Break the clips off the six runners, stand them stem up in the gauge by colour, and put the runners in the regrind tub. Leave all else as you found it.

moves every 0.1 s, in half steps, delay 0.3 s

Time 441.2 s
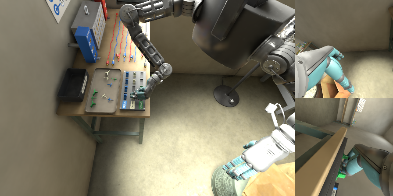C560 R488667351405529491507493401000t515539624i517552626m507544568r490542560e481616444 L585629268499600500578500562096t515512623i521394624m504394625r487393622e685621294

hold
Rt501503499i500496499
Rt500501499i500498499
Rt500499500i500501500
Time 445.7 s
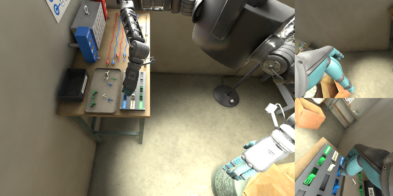C560 R482660352471596500488497401005t515532625i515562625m506543574r490540566e479603464 L585629268499600500578500562096t515512623i521394624m504394625r487393622e685621294

R406502513500500538500e502500512
R406502513500500538500
R406502513500498538500
R418508513500498534500
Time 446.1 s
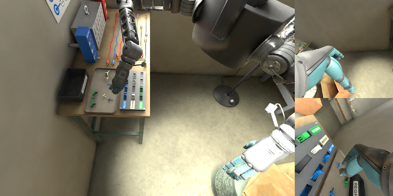C560 R463660355448585500491494401005t515532625i515562625m506543574r490540566e480603468 L585629268499600500578500562096t515512623i521394624m504394625r487393622e685621294

R434518511500500528500
R462524506500500516500
R486528500
R498520500498500502500
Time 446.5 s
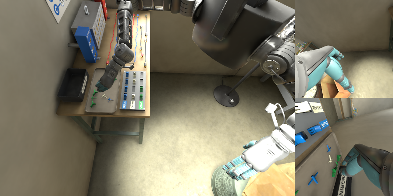C560 R443660357428569499494492401005t515532625i515562625m506543574r490540566e481605470 L585629268499600500578500562096t515512623i521394624m504394625r487393622e685621294

R500510500
hold
hold
hold
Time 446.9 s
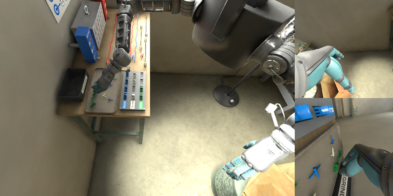C560 R438665358423564499494491401005t515532625i515562625m506543574r490540566e481608469 L585629268499600500578500562096t515512623i521394624m504394625r487393622e685621294

R502514500
R502526498502500498500
R504532496
R504524496502498500500
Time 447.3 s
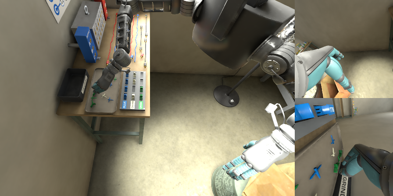C560 R438665358423563499494491401005t515532625i515562625m506543574r490540566e481608469 L585629268499600500578500562096t515512623i521394624m504394625r487393622e685621294

R502514498
hold
hold
Ri500499500
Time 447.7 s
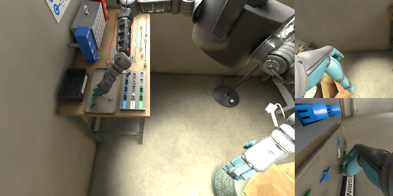C560 R439670357423564499495492400005t515532625i515562625m506543574r490540566e481611468 L585629268499600500578500562096t515512623i521394624m504394625r487393622e685621294

Rt501506500i501496501
hold
Rt500507500i500495500
Rt500506500i500493500
Rt500506500i500494500
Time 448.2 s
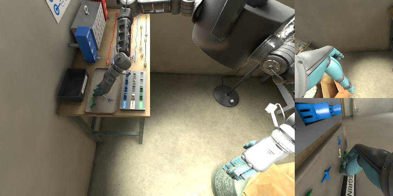C560 R439670357423564499495492400002t515534625i516560626m506543574r490540566e481611468 L585629268499600500578500562096t515512623i521394624m504394625r487393622e685621294

Rt500503499i501494499
Rt501507498i501494498m500500499
Rt501511496i502490496m500500497r500500497
Rt501512496
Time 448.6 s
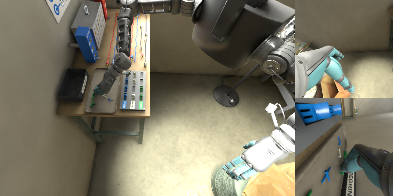C560 R439670357423564499495492400000t515540625i516555627m506543574r490540566e481611468 L585629268499600500578500562096t515512623i521394624m504394625r487393622e685621294

Ri502490496m500500497r500500497
Rm500500497r500500497
Rm500500497
Rm500500497r500500497
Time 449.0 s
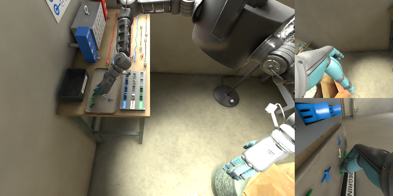C560 R439670357423564499495492400000t515542625i517554626m506543570r490540562e481611468 L585629268499600500578500562096t515512623i521394624m504394625r487393622e685621294

hold
R498496500500500494500m500500497r500501497
R496490500500500486500
R494484500502500478500m500500497r500501498e496470502
R494484500502500472500e494462496
R492486500502500466500t501511496m500501498r500501498
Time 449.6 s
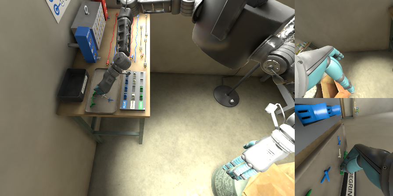C560 R438670357425566499495492400000t515542625i517554626m506543566r490541558e481611468 L585629268499600500578500562096t515512623i521394624m504394625r487393622e685621294

R492492500500500462500
R492492498500500460500
R490492498500500460500
R488492498500500460500
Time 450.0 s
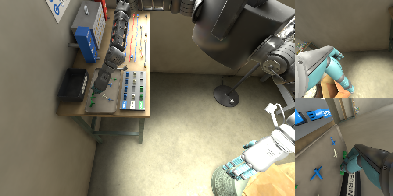C560 R438668358440580500493495400000t515542624i517555626m506544564r490542556e480604467 L585629268499600500578500562096t515512623i521394624m504394625r487393622e685621294

R488494500502500460500
R490494500503500458500
R490494500501500458500
R492496500500500460500
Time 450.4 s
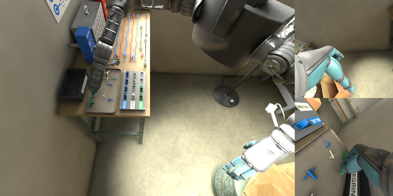C560 R436667358465593501492498400000t515542624i517555626m506544564r490542556e479599465 L585629268499600500578500562096t515512623i521394624m504394625r487393622e685621294

R492496500500500460500
R490496498500500462500
R490498498500500464500t502510497m500501499r500501500
R494502498500500474500
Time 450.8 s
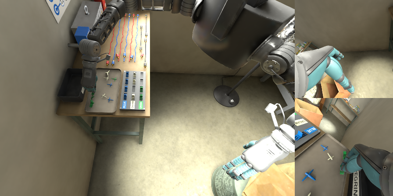C560 R436666358492600502492501400000t515542624i517555626m506544564r490542556e479600460 L585629268499600500578500562096t515512623i521394624m504394625r487393622e685621294

R496508500500500482500
R500512502
R500512500
R498510500
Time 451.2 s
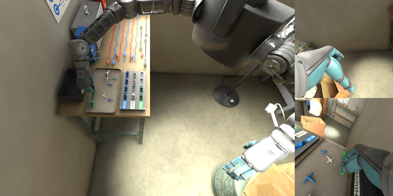C560 R435666357514599502493503400000t515542625i517555626m506545563r490543556e479604452 L585629268499600500578500562096t515512623i521394624m504394625r487393622e685621294

R496512502
R496510504
R498508506502500500500
R500494506
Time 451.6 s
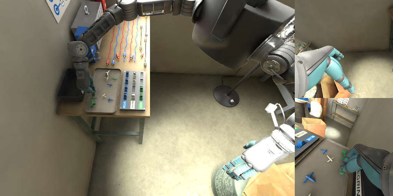C560 R434668357517599501493503400000t515542625i517554626m506545563r490543556e479606451 L585629268499600500578500562096t515512623i521394624m504394625r487393622e685621294

R504476506
R520458508500502498500
R540452512500502496500e497468544
R566466521500502494500
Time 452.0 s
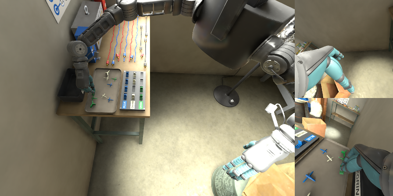C560 R434666358517599502493503400000t515542625i517554626m506545563r490543556e479605451 L585629268499600500578500562096t515512623i521394624m504394625r487393622e685621294

R588484529498504492500
R600496533498504490500
R600498531498504490500
R598498529498504490500e515492566
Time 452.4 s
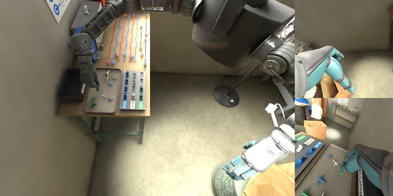C560 R444659361520598502491503400000t515542625i517554626m506545563r490543556e479601459 L585629268499600500578500562096t515512623i521394624m504394625r487393622e684621294

R598498531498504490500e515488558
R600496531500504490500t503511496i501490497
R600498531500504490500
R598498531498504490500
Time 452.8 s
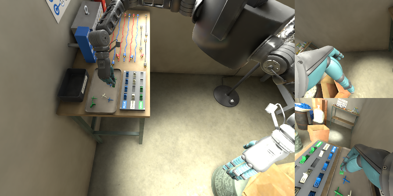C560 R465659367526597499488502401000t515542625i517554626m506545563r490543556e481600474 L585629268499600500578500562096t515512623i521394624m504394625r487393622e685621294

R596498531498504490500
R588498527500504492500
R574498523500504492500
R548506515
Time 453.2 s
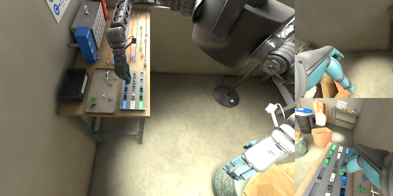C560 R487658374532595497484502401000t516542625i517555626m506545563r490543556e486599488 L585629268499600500578500562096t515512623i521394624m504394625r487393622e685621294

R524512508
R508512502
R502506500
hold
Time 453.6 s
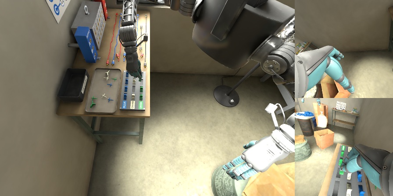C560 R498658377535594496482503402000t516542625i517555626m506545563r490543556e488599492 L585629268499600500578500562096t515512623i521394624m504394625r487393622e685621294

R500502500
hold
R500500500
hold
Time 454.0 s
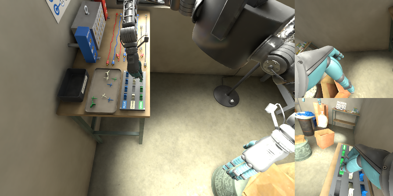C560 R499660378535593496483503402000t516542625i517555626m506545563r490543556e489599492 L585629268499600500578500562096t515512623i521394624m504394625r487393622e685621294

hold
R500508500494500504500
R502518502490500506500
R504526502490500506500
R504526502492500504500
R504520500
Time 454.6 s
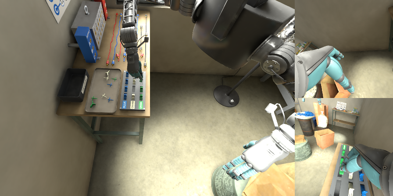C560 R499660377534594495483501402000t516542625i517555626m506545563r490543556e489599493 L585629268499600500578500562096t515512623i521394624m504394625r487393622e685621294

R504512500
R506508500
R506504500
R502506500500500490500
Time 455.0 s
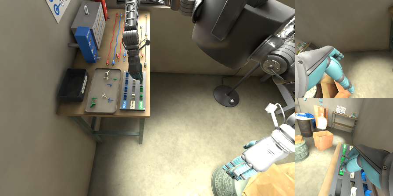C560 R499665378532594490483495402000t516542625i517555626m506545563r490543556e490601494 L585629268499600500578500562096t515512623i521394624m504394625r487393622e685621294

R494508500500500482500e496500494
R492506500500500484500e496500492
Re498500496
hold
